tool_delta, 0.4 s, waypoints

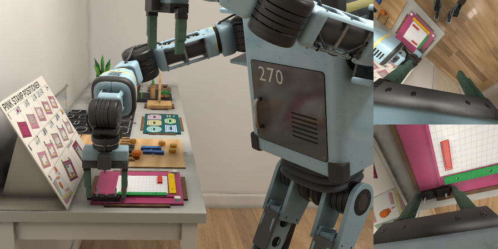R -188 477 1129, 0 100 1, 100 0 5, 77. L -45 97 1072, 0 100 0, 55 0 -84, 110. Base. Camera 1325, 1 25 97, 100 -4 0

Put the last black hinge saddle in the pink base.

R531501463500500501500 L500500500 B500500500
